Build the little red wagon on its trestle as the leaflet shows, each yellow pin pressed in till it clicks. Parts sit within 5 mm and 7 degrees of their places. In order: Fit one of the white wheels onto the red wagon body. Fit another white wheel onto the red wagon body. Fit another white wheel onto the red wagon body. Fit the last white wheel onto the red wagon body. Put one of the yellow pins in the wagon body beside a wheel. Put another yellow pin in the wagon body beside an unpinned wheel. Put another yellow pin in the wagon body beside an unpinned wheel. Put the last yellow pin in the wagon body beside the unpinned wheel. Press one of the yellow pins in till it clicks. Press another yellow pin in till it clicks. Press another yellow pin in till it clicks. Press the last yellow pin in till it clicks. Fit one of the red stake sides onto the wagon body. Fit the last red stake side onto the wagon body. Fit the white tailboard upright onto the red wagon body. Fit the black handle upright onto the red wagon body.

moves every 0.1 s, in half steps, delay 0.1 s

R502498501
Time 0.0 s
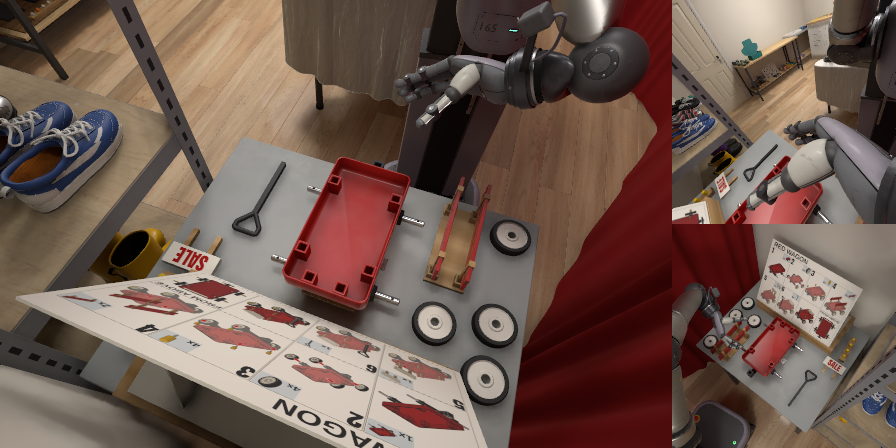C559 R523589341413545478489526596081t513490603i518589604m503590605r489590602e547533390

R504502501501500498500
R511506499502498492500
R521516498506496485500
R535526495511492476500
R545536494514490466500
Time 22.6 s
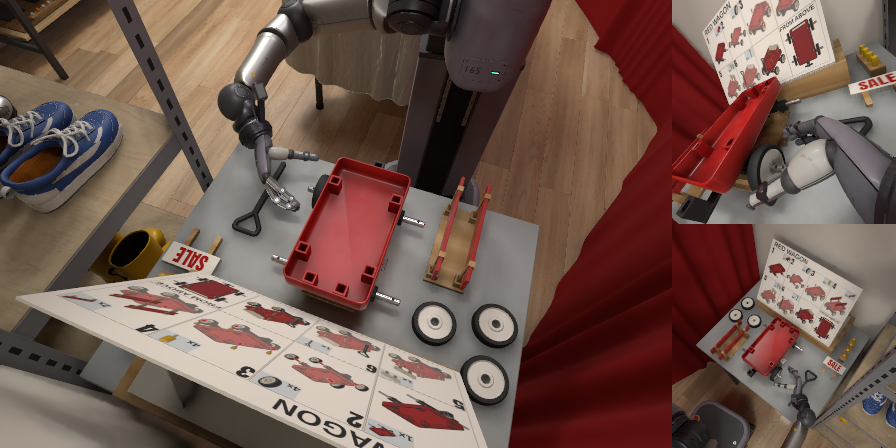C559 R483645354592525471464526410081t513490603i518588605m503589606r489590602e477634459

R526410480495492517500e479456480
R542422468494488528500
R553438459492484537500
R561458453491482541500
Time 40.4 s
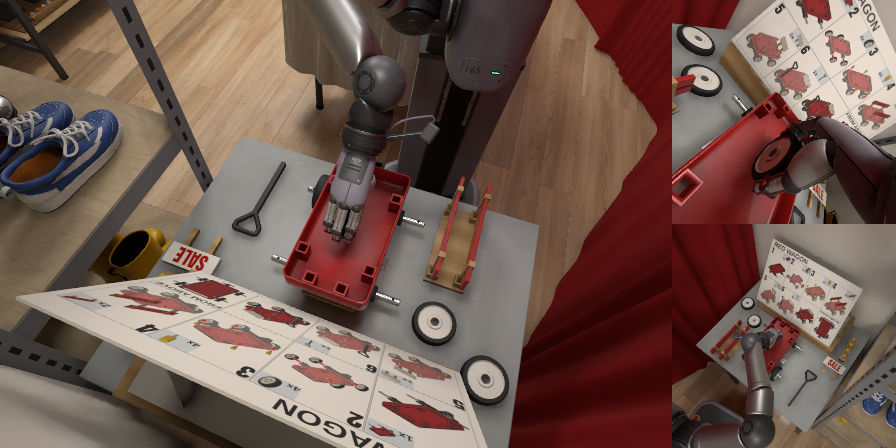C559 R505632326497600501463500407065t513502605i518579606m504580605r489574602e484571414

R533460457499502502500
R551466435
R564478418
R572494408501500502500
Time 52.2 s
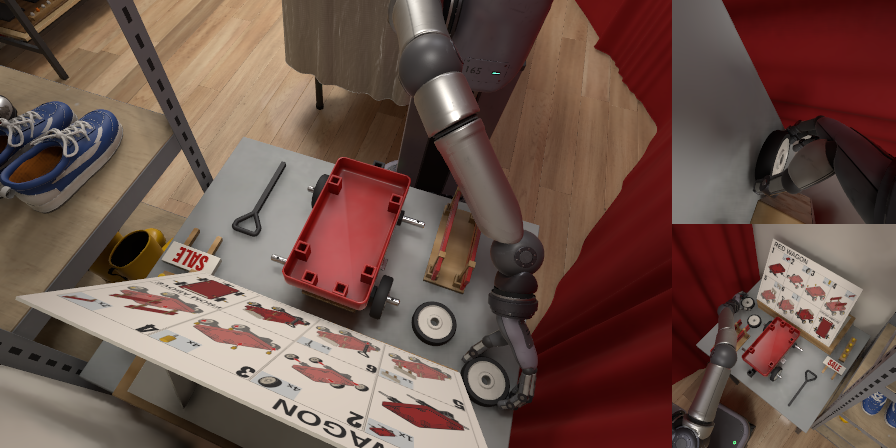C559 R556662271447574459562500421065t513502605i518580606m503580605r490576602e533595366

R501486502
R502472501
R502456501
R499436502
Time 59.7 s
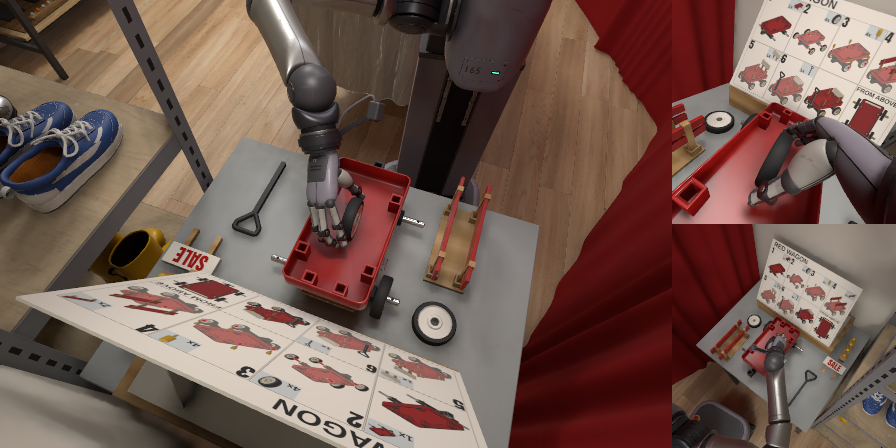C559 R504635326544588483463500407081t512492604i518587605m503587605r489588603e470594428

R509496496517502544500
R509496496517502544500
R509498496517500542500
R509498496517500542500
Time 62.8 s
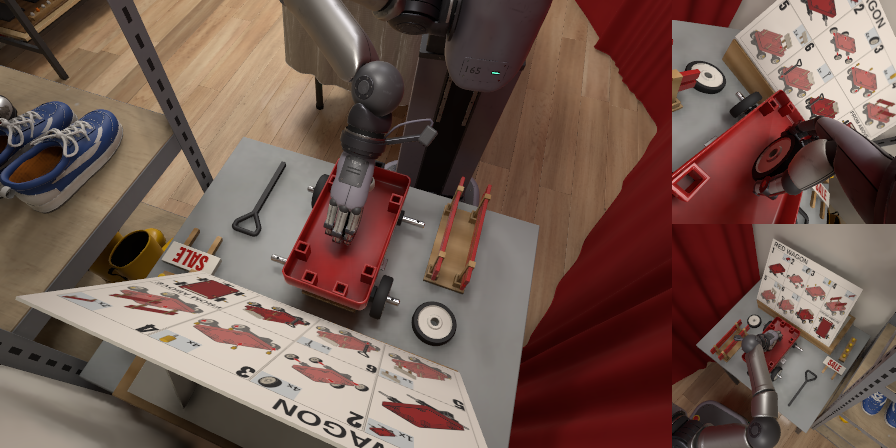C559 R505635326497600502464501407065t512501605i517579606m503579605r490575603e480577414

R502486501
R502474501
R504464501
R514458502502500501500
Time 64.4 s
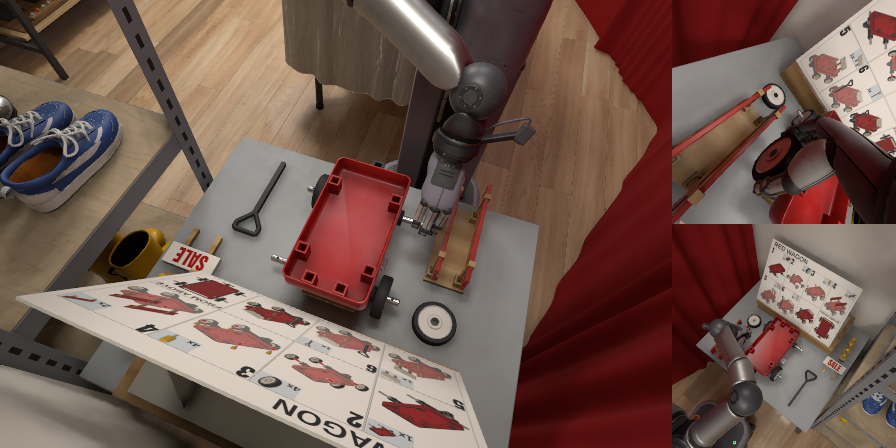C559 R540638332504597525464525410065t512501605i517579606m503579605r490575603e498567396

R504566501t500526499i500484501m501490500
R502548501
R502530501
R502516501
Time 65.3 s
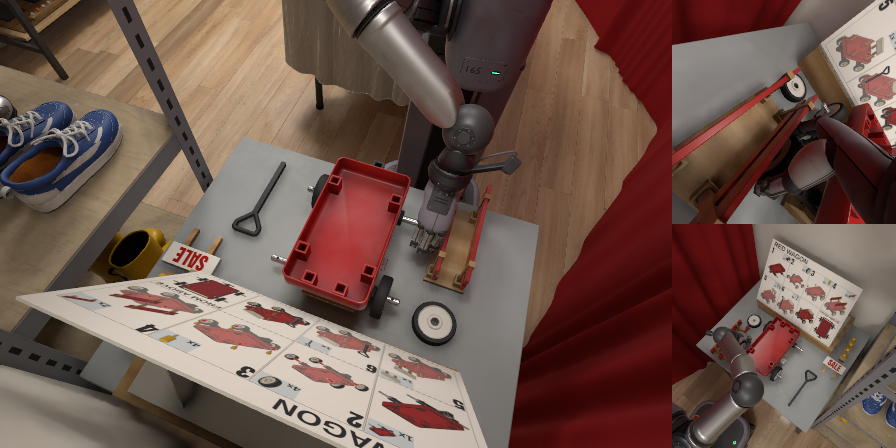C559 R541653332505596526465526410065t511502605i518579606m504580605r490575603e499572390

R497498503498502499500t501517500i500490501m500491500
R493498504499502498500t501515500i500491501m500492500
R490500506t501513501m500493500
R488500507t501512501
R488500507499500502500t501511501i499492501m500494500
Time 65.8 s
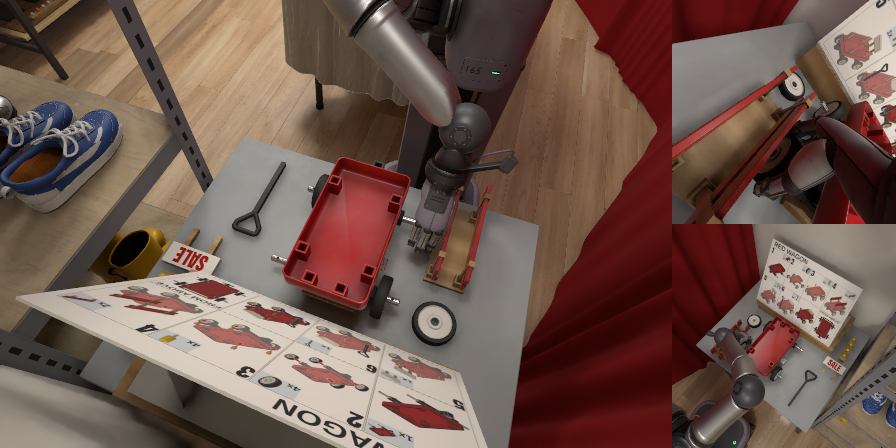C559 R540653333506597525464526410066t512501605i518579606m504579605r490575603e497572391

R488500507502498507500
R490500506506496514500t500511501i499494501m500495500
R492500506509494521500
R492500506509494526500i500494500
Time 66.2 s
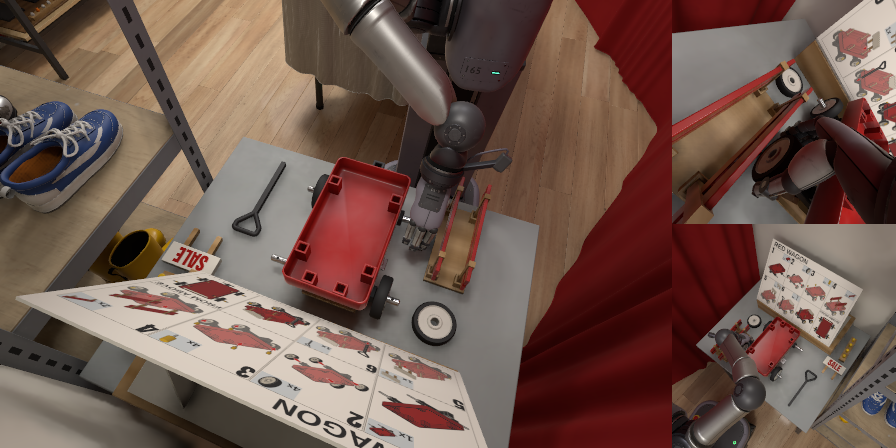C559 R538653334503596526464525410066t512500605i518579606m504579605r490575603e497572392

R492502506509494526500t500510500
R490502506509494526500
R490502506511492526500
R490502506511492526500
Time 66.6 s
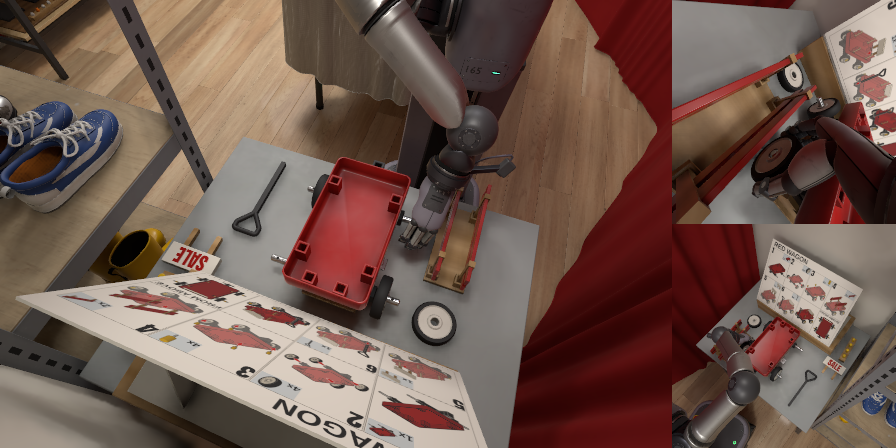C559 R536653334488594531464525410066t513500605i518579606m504579605r490575603e502570389

R492504506511492526500
R492504506509492526500
R492502506510494524500
R492502506508494523500
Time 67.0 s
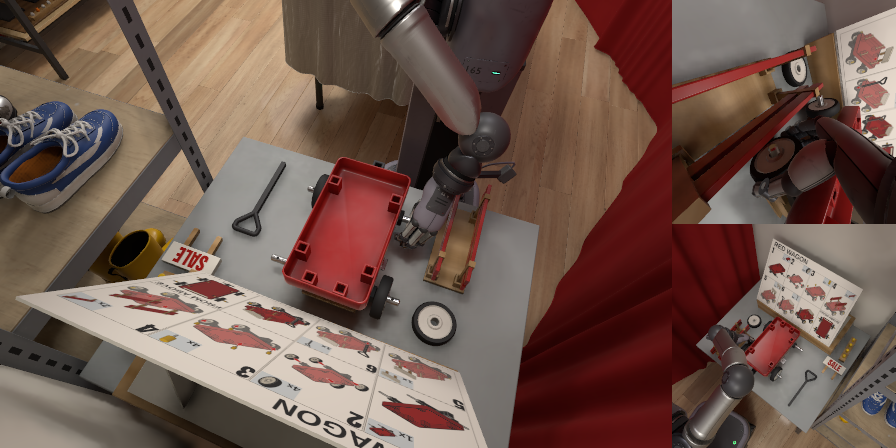C559 R534653335473589536464525410066t512500604i518579606m504579605r490575603e507569386

R494502507508496517500
hold
hold
R499500502
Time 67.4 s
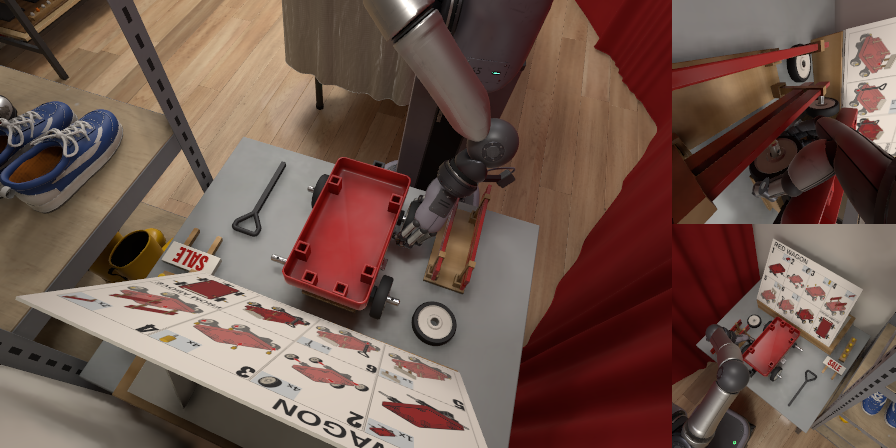C559 R532653336463584539464526410066t513500604i518579606m504579606r490575603e511568384

R499500502499500502500
hold
hold
Rt500507501i500495501m500497500
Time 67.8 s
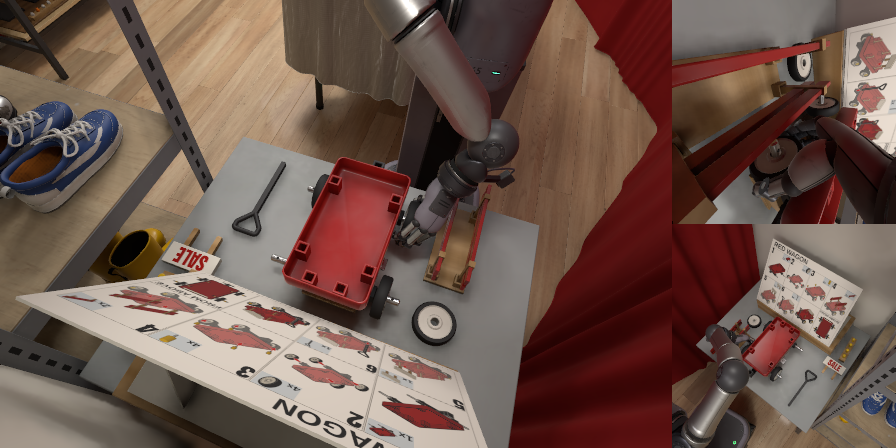C559 R532653336462584539463525410066t513500604i518579606m504579606r490575603e512568384

Rt500502500i500498500m500499500
Rt500499500i500501500m500501500r500501500
Rt500498500i500502500m500502500r500503500
Rt500497500i500503500m500503500r500504500
Rt500497500i500504500m500504500r500504500
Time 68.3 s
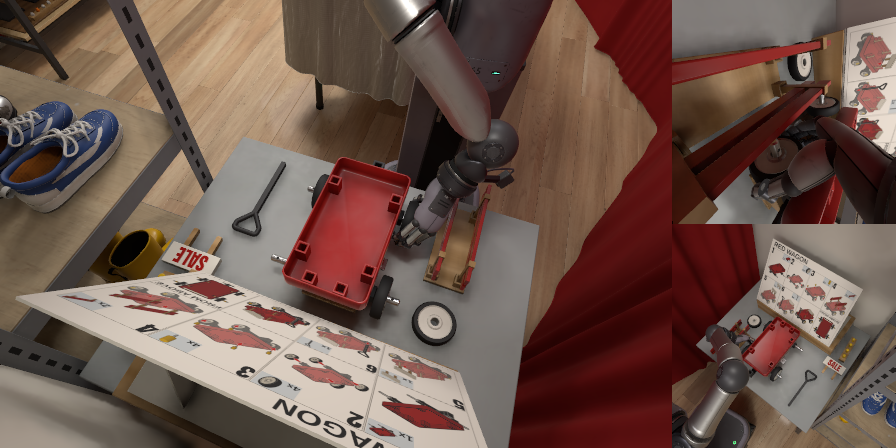C559 R532654336462584539463525410071t512498604i518581606m504581606r489577603e512568384

Rt500497500i500502500r500506500
Rr500506500
Rt500496500i500503500m500504500r500507500
R505494497t500495499i500505499m500505500r500507499
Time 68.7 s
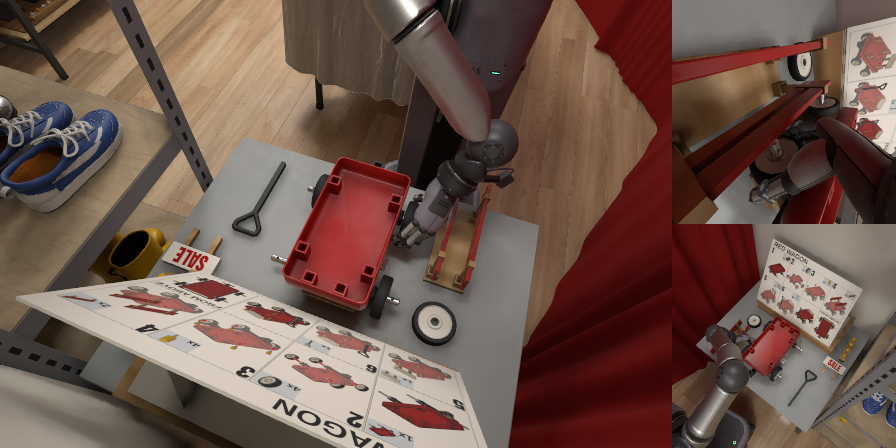C559 R532654336462584539463525410078t512494604i518584606m504584606r489584603e512568384

R508486494
R513474489
R516462486r500501500
R517446484
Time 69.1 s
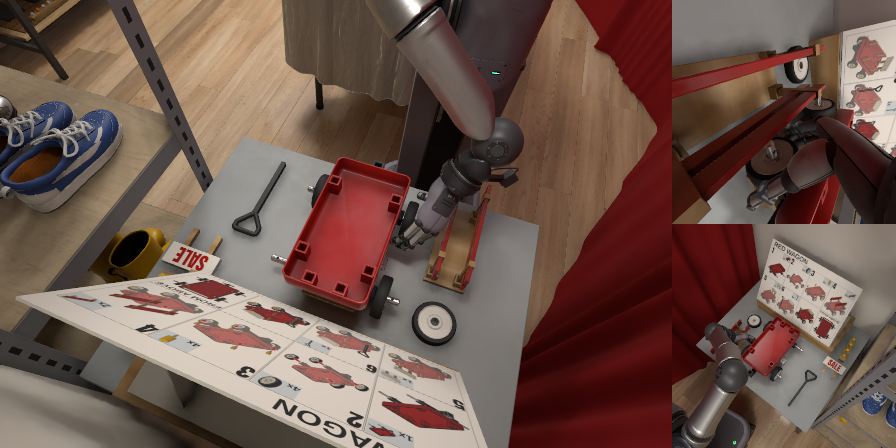C559 R533651335462584539464525410081t512490603i518589604m503589606r489590602e512568384

R514432487
R510418493
R507414498
R504424499
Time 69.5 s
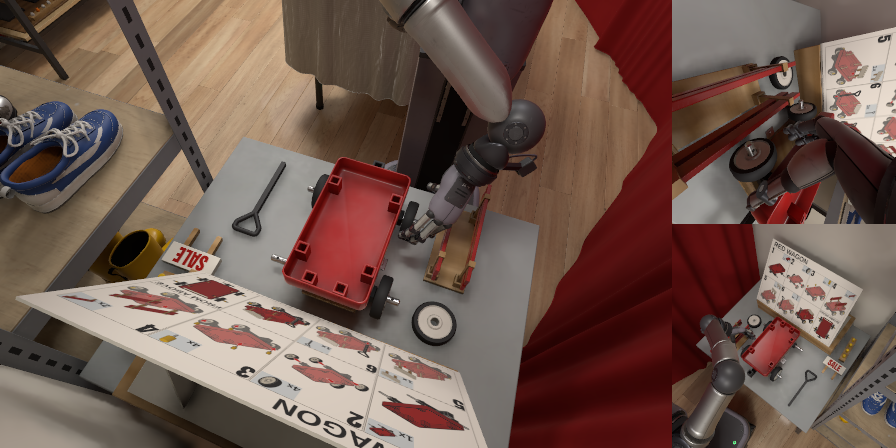C559 R535640333462584539464525410081t512489603i518589604m503589606r489590602e513565386

R502442501
R502466501
hold
hold
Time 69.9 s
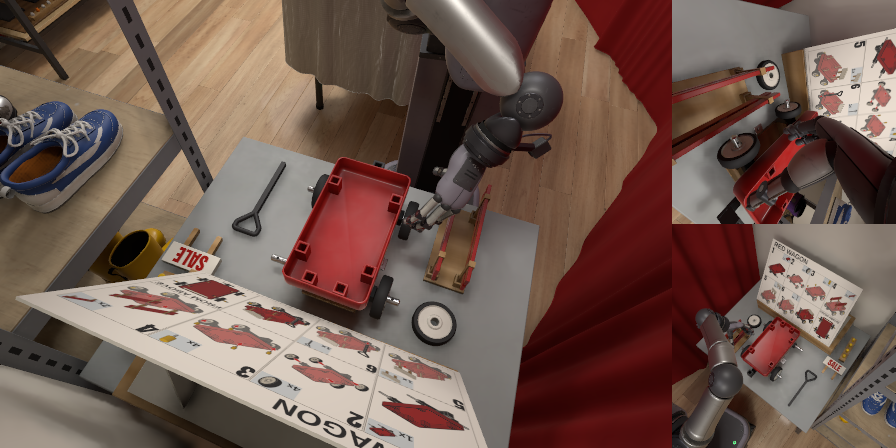C559 R535631333462584539464525410081t512489603i518589604m503589606r489590602e513562390

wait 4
R501500502
hold
hold
hold
B501498505
B506494518
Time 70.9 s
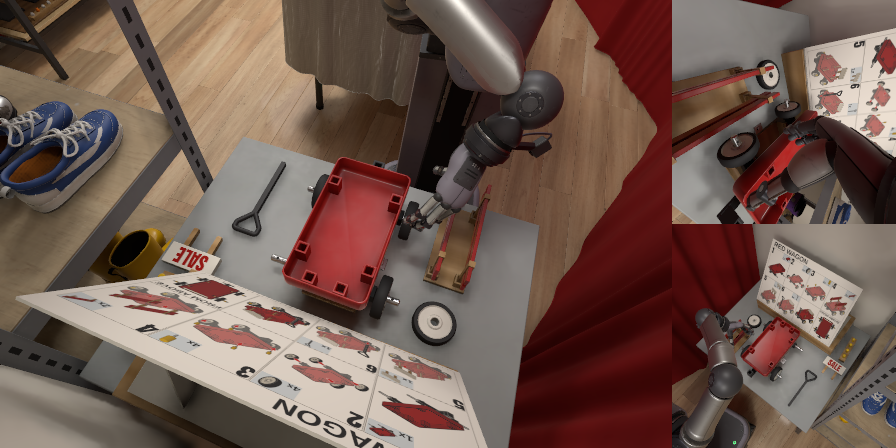C559 R535631333462584539464525410081t512489603i518589604m503589606r489590602e513562390

R500500500 B512488536
B517483551
B519479560
B520479561
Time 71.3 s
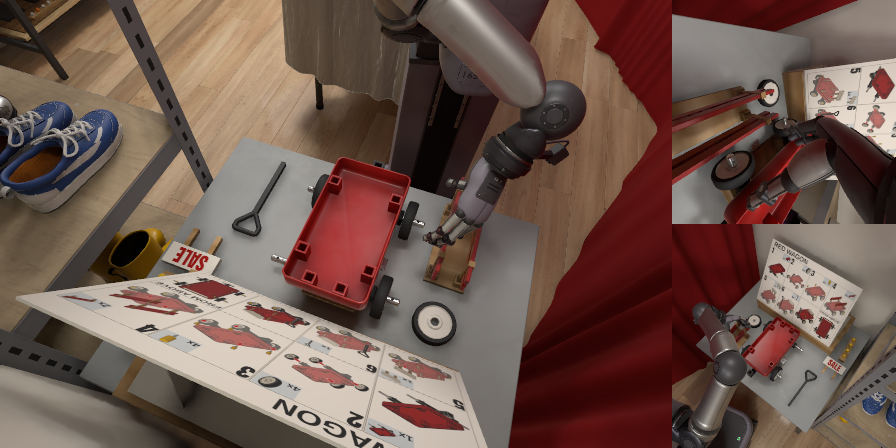C559 R542631324457584534474525407081t512489603i518589604m503589606r489590602e513562381

B518481556
B514485544
B509491527
hold
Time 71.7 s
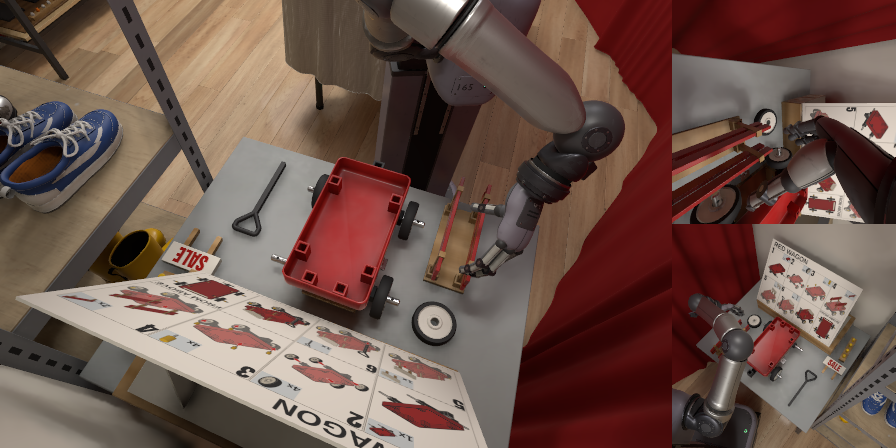C559 R551631314453584528489525404081t512489603i518589604m503589606r489590602e514562364

hold
hold
hold
hold
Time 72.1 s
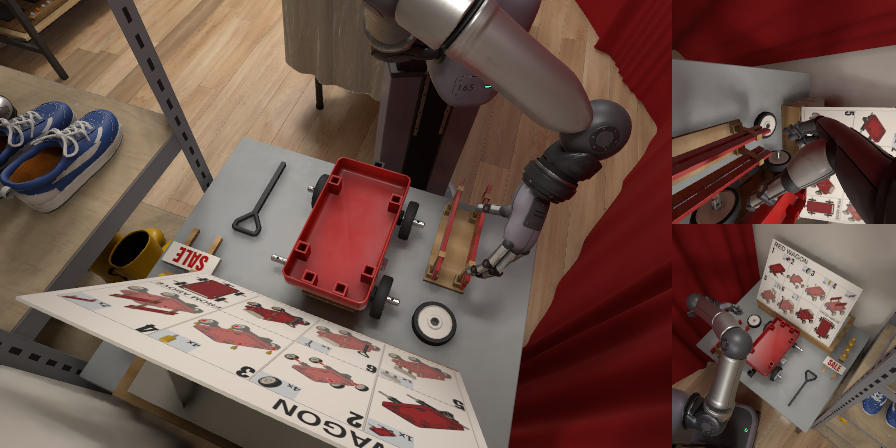C559 R552631314452584527489525404081t512489603i518589604m503589606r489590602e515562363

hold
hold
R496504493498504501500m500501500
R488510478493508504500
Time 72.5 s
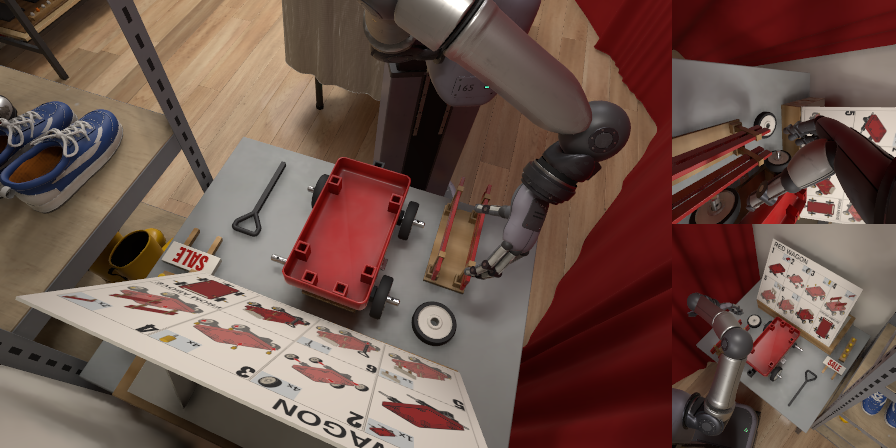C559 R552631314452584527489525404081t512489603i518589604m503589606r489590602e515562363

R475522456486516506500
R466530436479522509500
R456540421474526511500
R453546416473528513500
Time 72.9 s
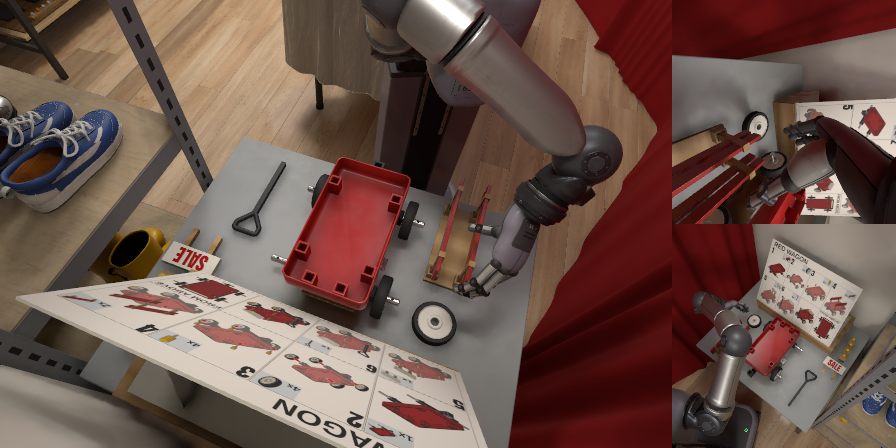C559 R548635306452584525479517404081t512489603i518589604m503590606r489590602e517563360

R456552425476526512500
R467554441481520509500
R479556463486512506500
R490554483
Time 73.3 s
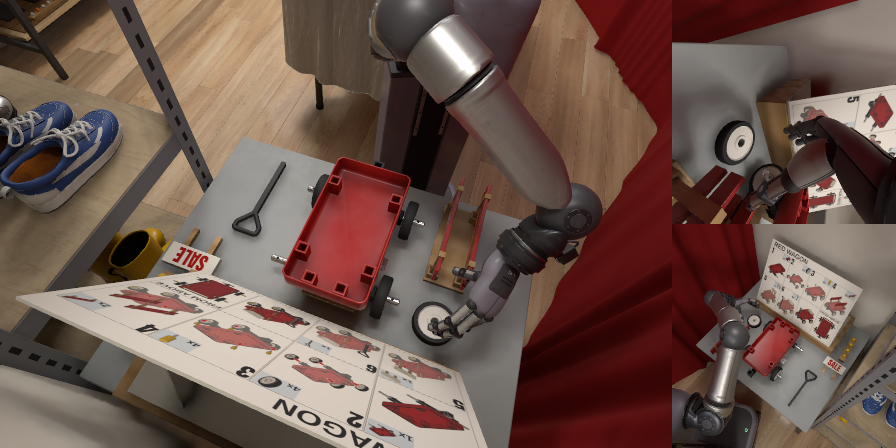C559 R541644293450584521465503406081t512489603i518589604m503590606r489590602e522570354

R497544495
R500528500
R501516502
hold
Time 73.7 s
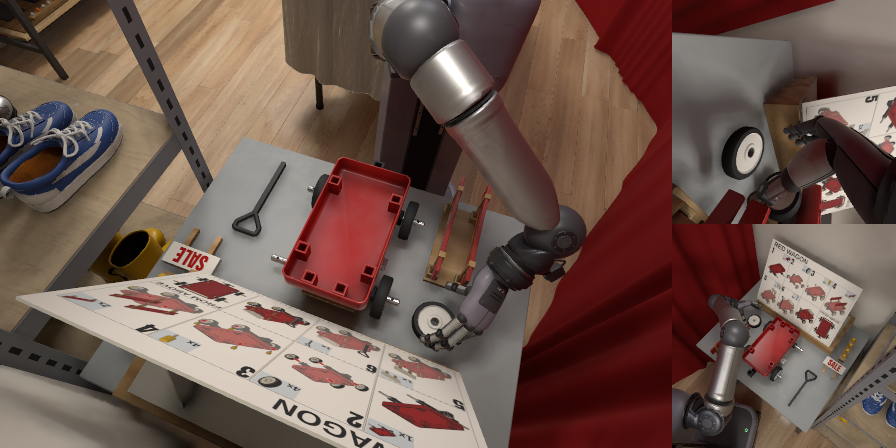C559 R540651292449584520463500407081t512489603i518589604m503590606r489590602e524574351

hold
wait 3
R502498501500502500500
R501496502
hold
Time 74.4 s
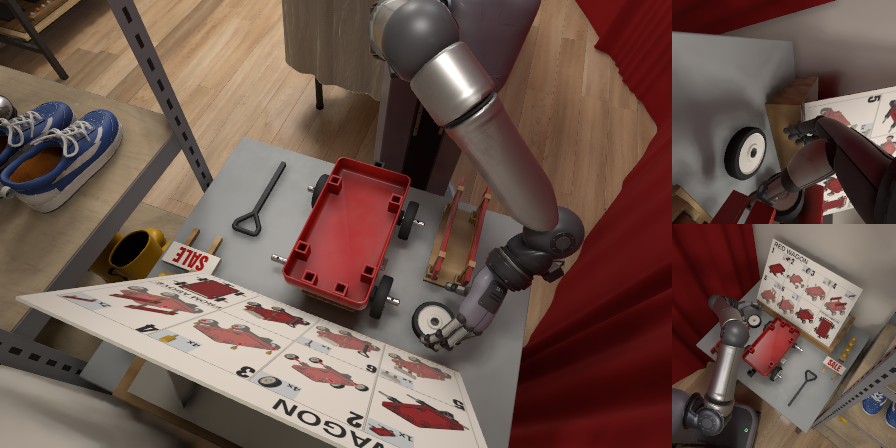C559 R540651292449584520463500407081t512489603i518589604m503590606r489590602e524575351

hold
hold
R501506502t500503501i500497501m500496500r500496500
R501516502t500507502m500498500
R501530502500498500500t500503501m500497500
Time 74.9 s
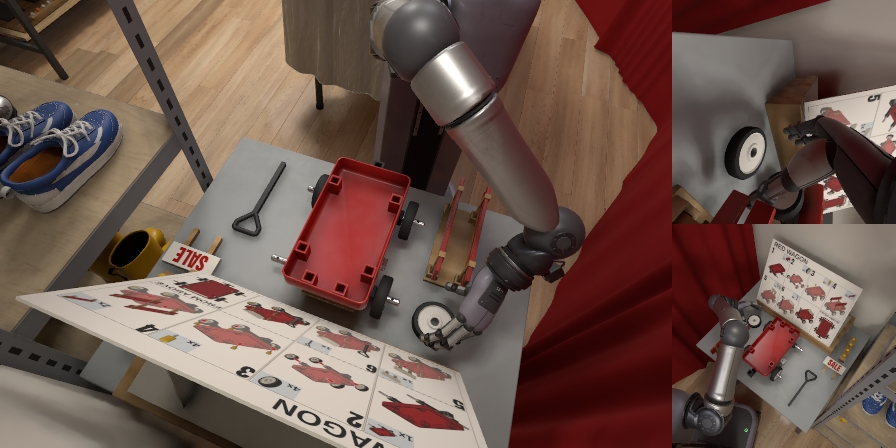C559 R540652292450584520463500407081t512491604i518587605m503588606r489588602e524575351

R501540502t500508502i500495501m500497500
R501542502t500499500i499500500m500499500
R501538502i500501500
R501530502
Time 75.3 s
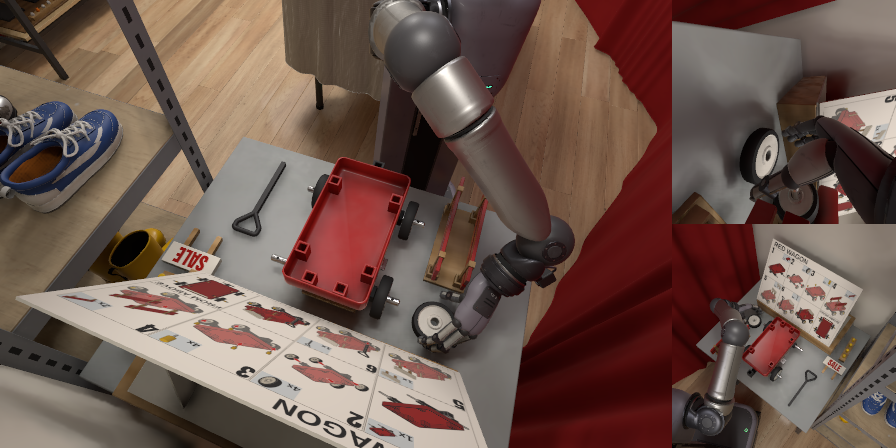C559 R540658292449584520464500407077t512495605i518585606m504586606r489586602e525578350

R502520501
R502512501
hold
hold
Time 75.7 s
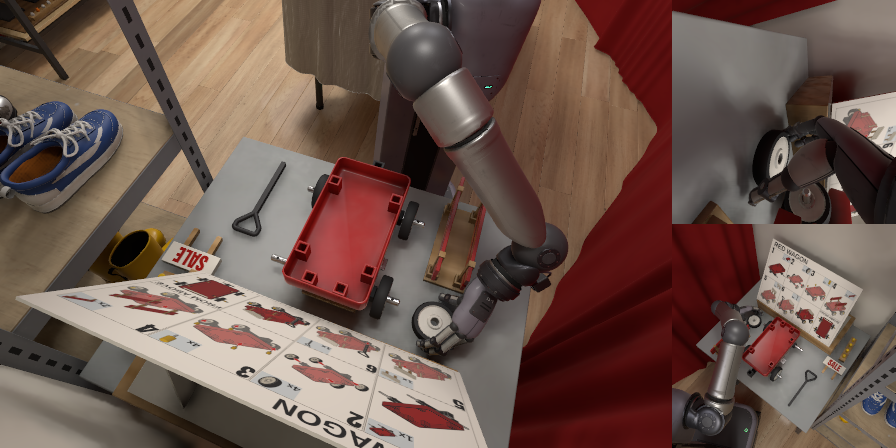C559 R540662292450584520463500407080t512493604i518586605m504586606r489586602e526580348

Rt500504500i500498500m500497500r500496500
Rt500505500i500490500m500490500r500495500
Rt500505500r500495500
Rt500504500i500497500m500496500r500495500
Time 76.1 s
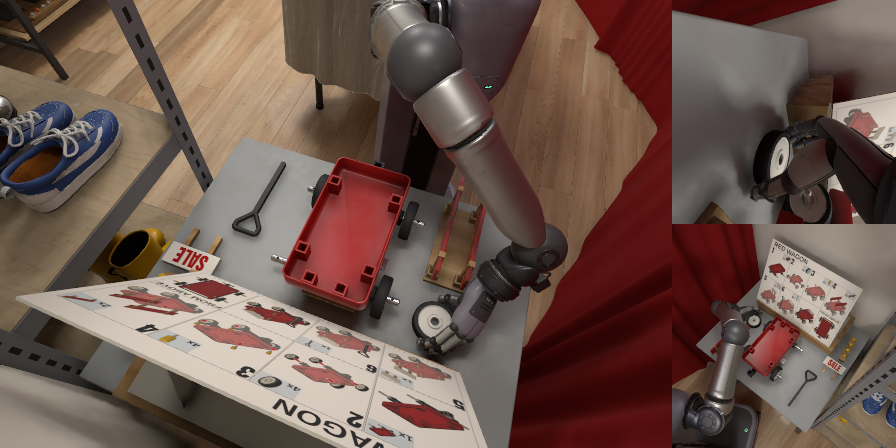C559 R540662292450584520464500407069t513497604i518579606m504580606r489582602e526580348

Rt500506501m500501500r500493500
Rt500517502i499494501m500498500r500495500
Rt501526500i499486500m500493499
Rt501527499i499483500m500490499
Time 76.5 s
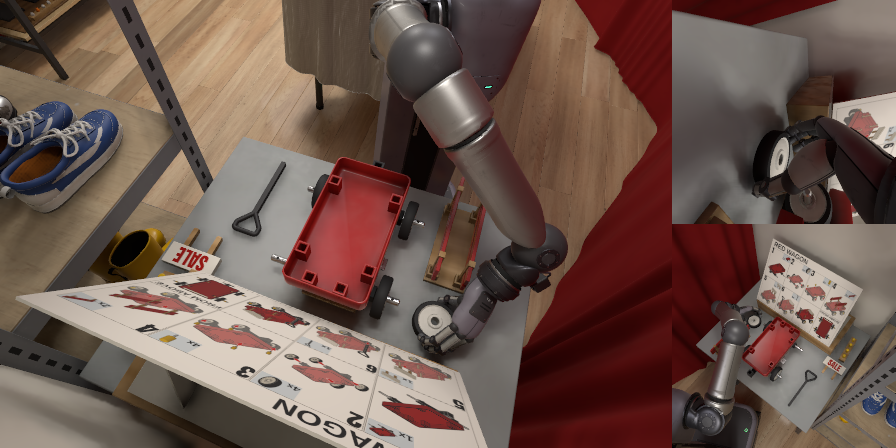C559 R540662292450584520464500407066t512501605i518579606m504580606r490575602e526580348

hold
Ri500483500r500499500
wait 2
R499494502
R499486502
R501474502
R501460502
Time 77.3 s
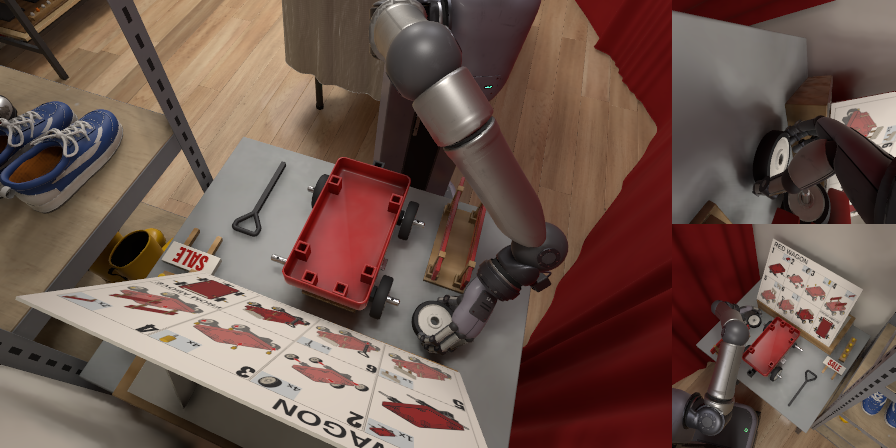C559 R540661292450584520463500407065t513501605i518579606m503579605r490574602e526580348

R501442502
R499426502
R492414506497500495500
R483406510496500491500
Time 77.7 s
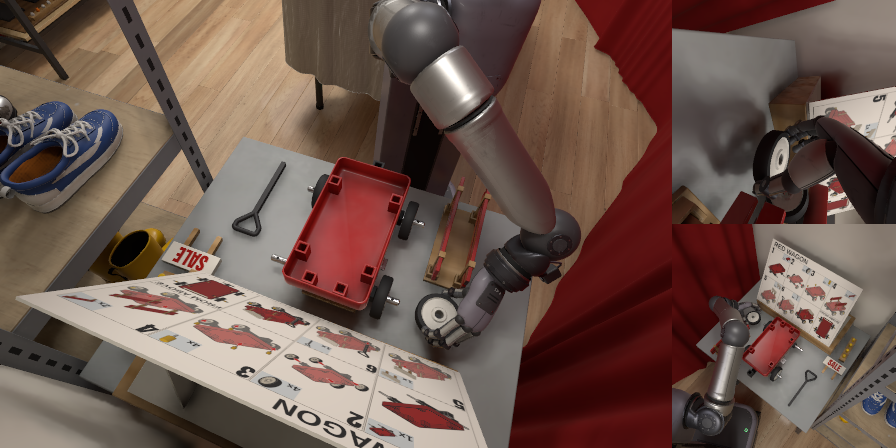C559 R540651292450584520463500407065t513501605i518579606m503579605r490574602e524576351

R462406516491500479500
R445410524488500470500
R431418531486500463500
R424428533484500460500
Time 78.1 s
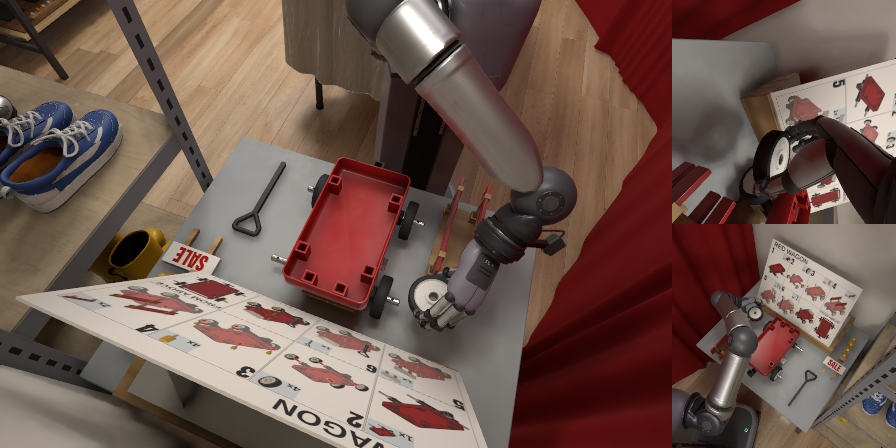C559 R533636294461591515464500407065t513501605i518579606m503579605r490574602e513567359

R422442534483500458500
R422456534483500456500
R420470534483500456500
R420480534483500456500
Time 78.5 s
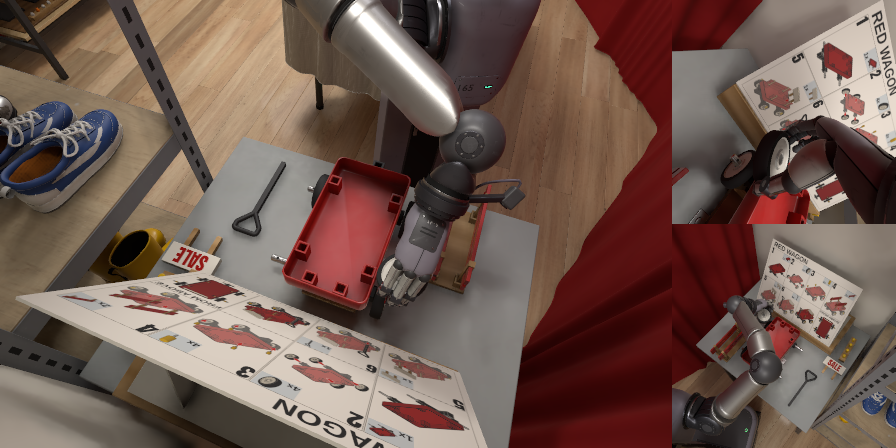C559 R520627300485599506464500407065t513501605i518579606m503579605r490574602e490565373

R422488534483500458500e377596590
R424492535483500456500e383632585
R422492532483500456500e397662579
R420492532483500456500e420674577
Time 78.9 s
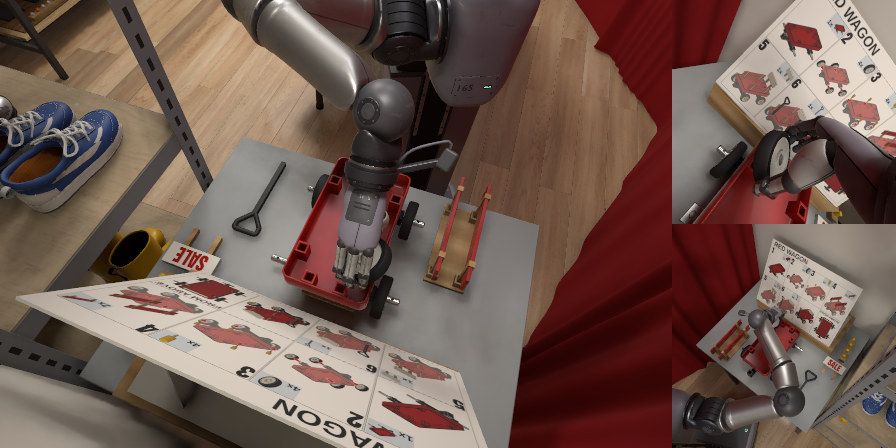C559 R509625304507600497464500407065t512501605i518579606m503579605r490574602e469579388

R418494533483502458500
R420496534483502458500
R420496534483502458500e487634569
R420498532481500455500e500612568
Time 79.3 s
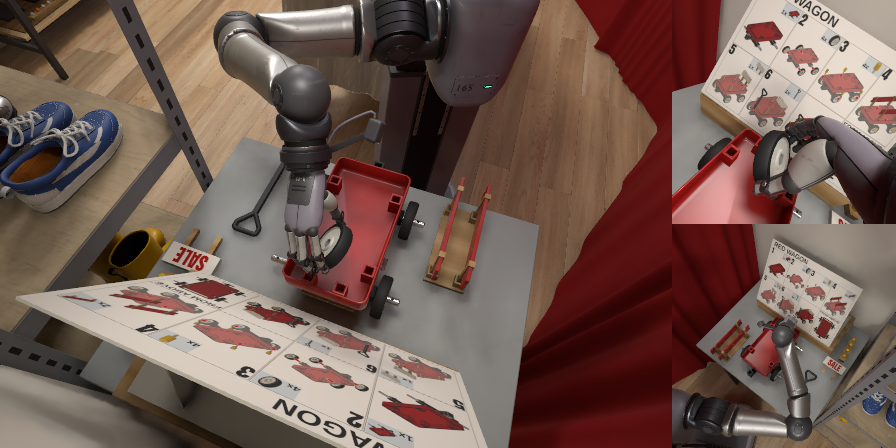C559 R495624310535593486464500407065t512501605i518579606m503579605r490574602e458607401

R418504533483500456500e508594569
R418508533483500456500e514584560
R418524533483500458500e522586556
R420544532483500458500e528586549
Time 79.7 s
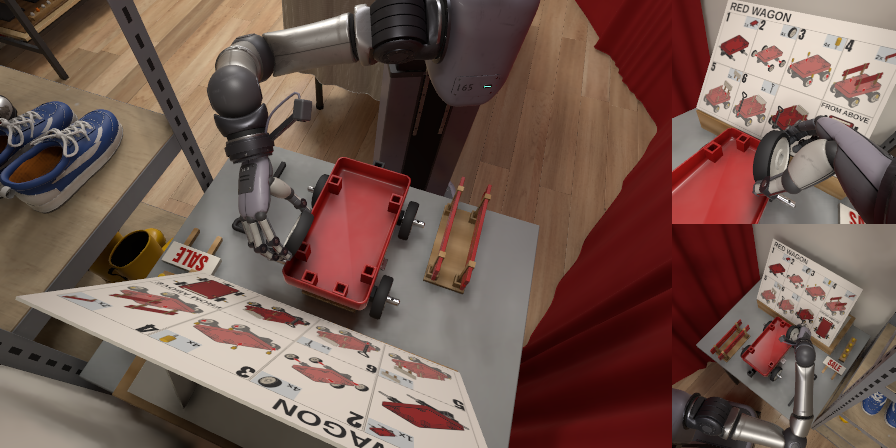C559 R482624315558578477464500407065t512501605i518579606m503579605r490574602e458625412

R425568529483500458500e533584545
R435588525486500463500
R449596519489502472500
R467594514493502481500
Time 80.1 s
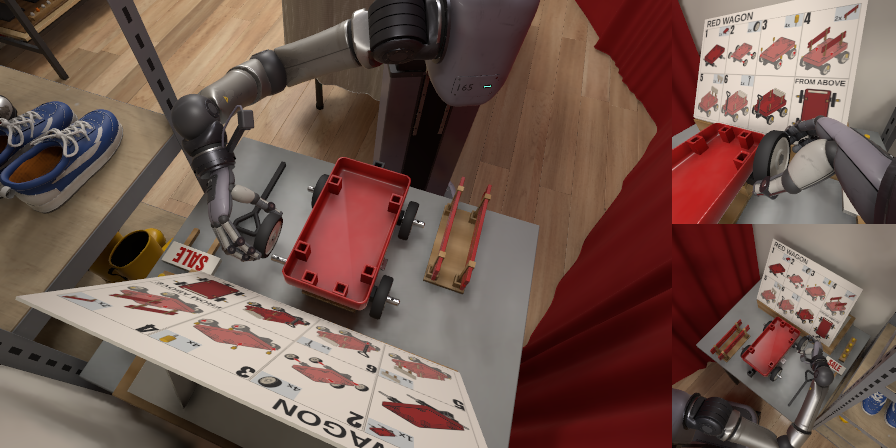C559 R470635320574560471464499407065t512501605i518579606m503579605r490574602e463639420

R483584508
R495570503497500495500
R500550500
R502532501500500500500
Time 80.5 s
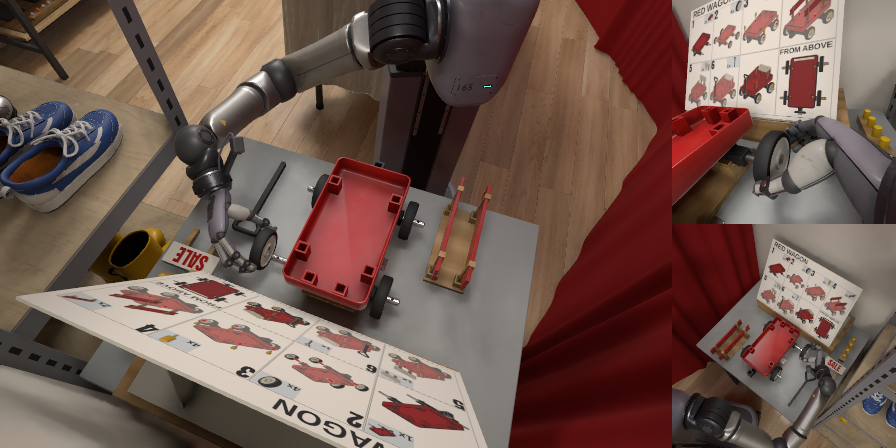C559 R466649321578554469463499407065t512501605i518579606m503579605r490574602e468646423

R502516501
hold
hold
hold
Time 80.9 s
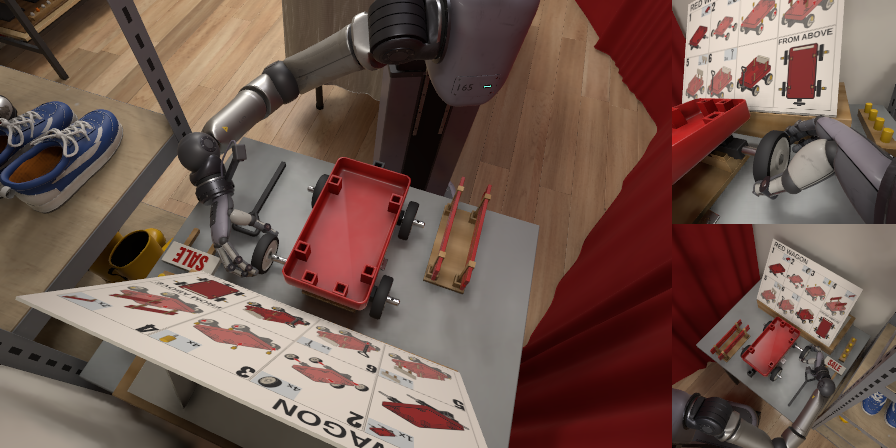C559 R466652321578554469463499407065t512501605i518579606m503579605r490574602e469648423

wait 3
R502498499
hold
hold
R503500497499500498500
R504502495499498496500
R506502493499498496500
R510500494
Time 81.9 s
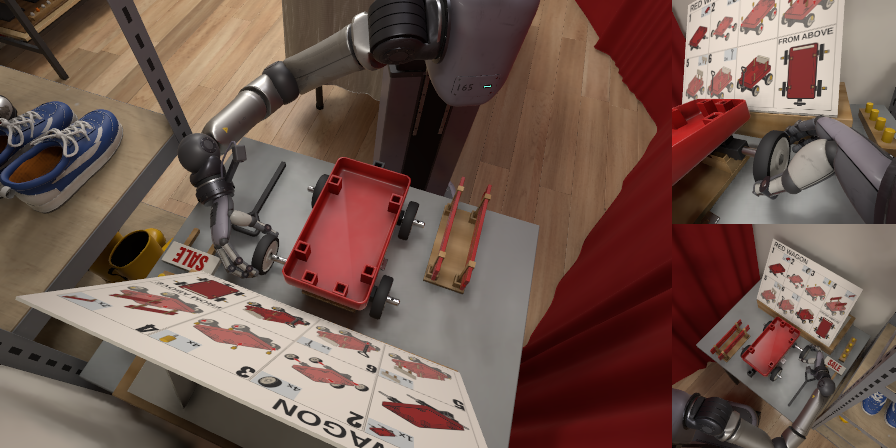C559 R467652320579553469463500407065t512501605i518579606m503579605r490574602e469648423

R512500495
R514498496
R516500494
R516498494
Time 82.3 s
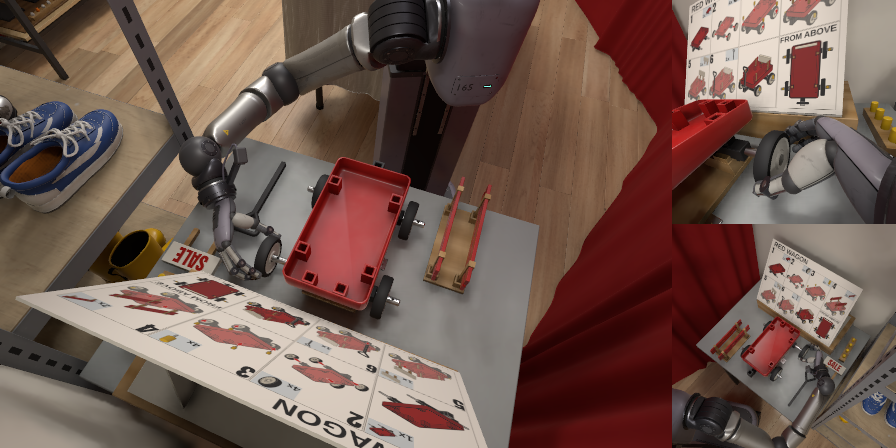C559 R468653320579553469464500407065t512501605i518579606m503579605r490574602e469648422

R516500494
R514500494
R514500494
R514498494
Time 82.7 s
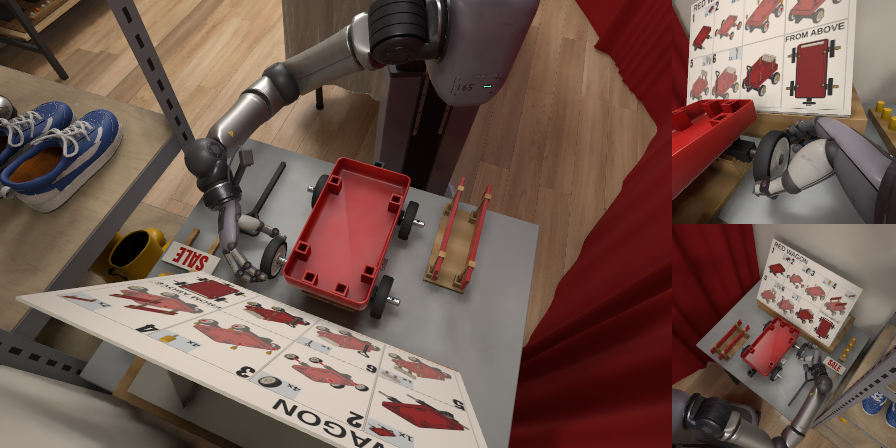C559 R470653319579552469464500407065t512501605i518579606m503579605r490574602e469648422

R516498494
R516498494
R516500494
R516500494
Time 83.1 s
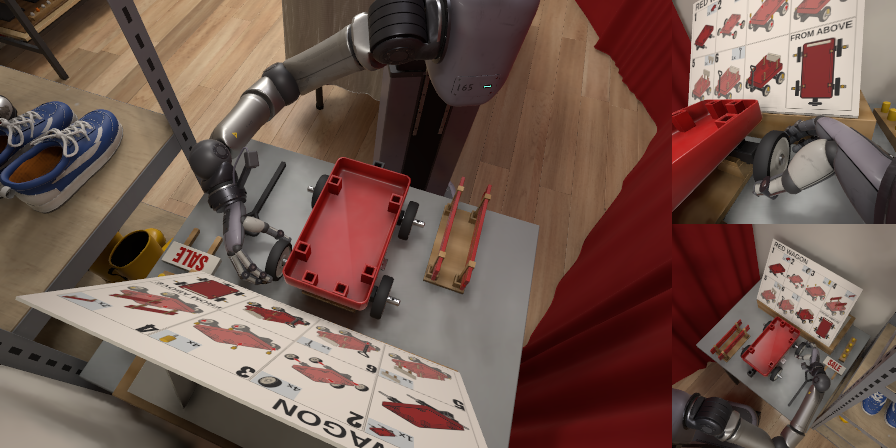C559 R473653318579553469464500407065t512501605i518579606m503579605r490574602e469648422

R516500494
R514498494
R514498496t502525499i499482500
R512498495
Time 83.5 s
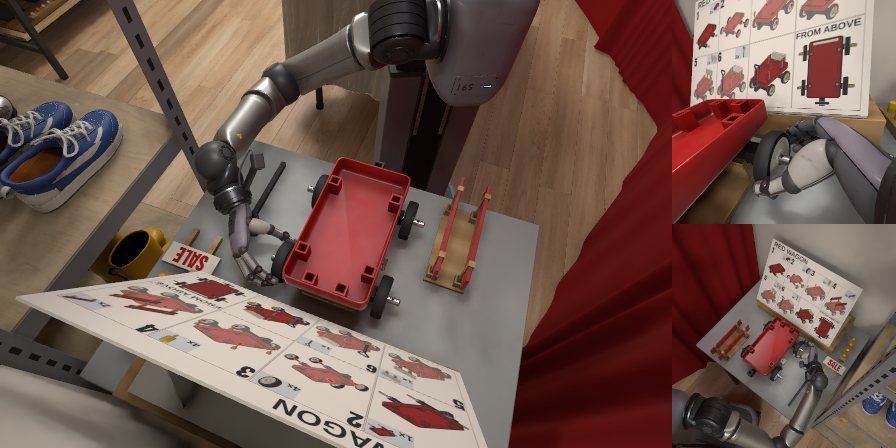C559 R475653317579553469464500407065t512501605i518579606m503579605r490574602e469648422

R511500497
hold
hold
hold
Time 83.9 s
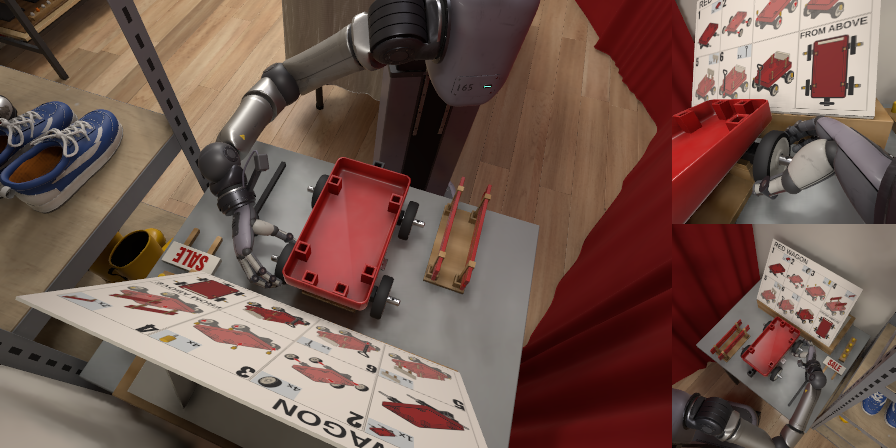C559 R477653316579553469464500407065t513501605i518578606m503579605r490574602e469648422

hold
Rt500512500i499491500m500495500
Rt499500500i500499500m500499500
Rt500499500i500502500m500502500r500502500
Rt500498500i500503500m500503500r500503500
Rt500498500i500503500m500503500r500504500
hold
Ri500502500m500503500r500508500
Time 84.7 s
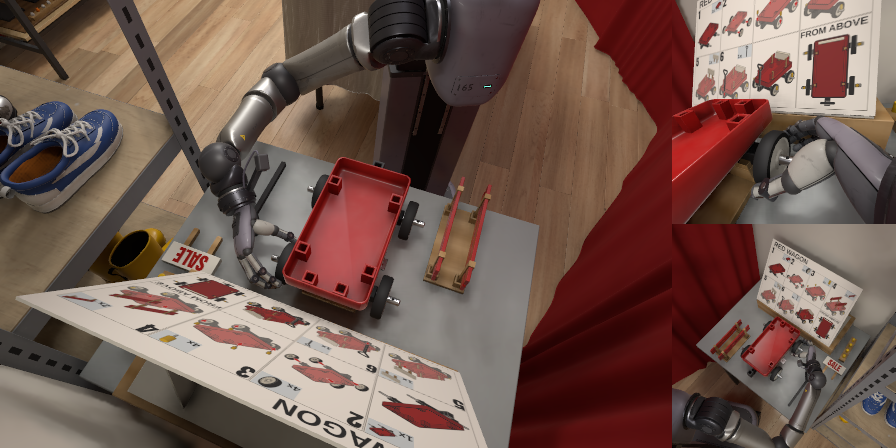C559 R477653316579553469464500407072t512497605i517582605m503582605r490577602e469648422

Rt500499500
R498496499t500494499i500506499m500506500r500509500
R493494502r500506500
R486486506t501495499m500504500
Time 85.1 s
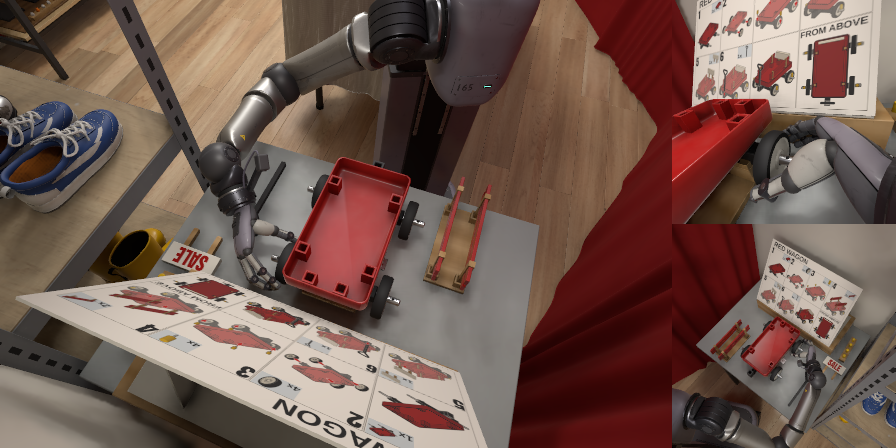C559 R477653316579553469464500407079t512494605i517586605m503586605r489586602e469648422

R476480510
R470470512t500499500
R470460512
R476456510
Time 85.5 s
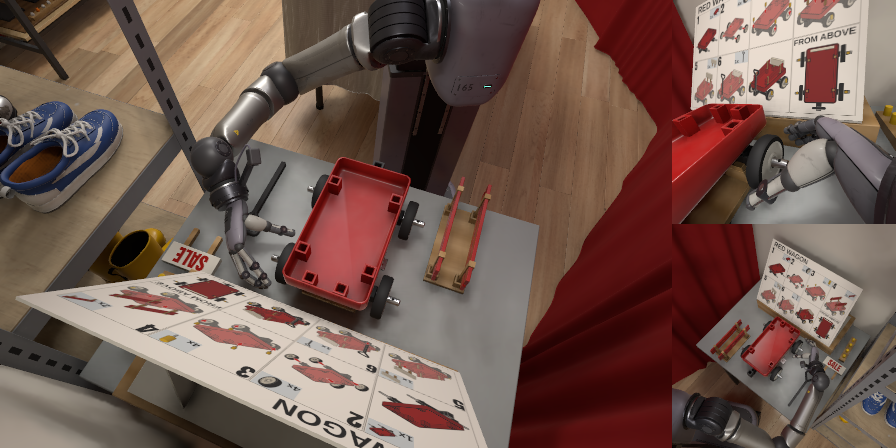C559 R473650318579553469464500407081t513490603i517589604m503589605r489590602e468647422

R488458505500500500500
R495468503
hold
hold
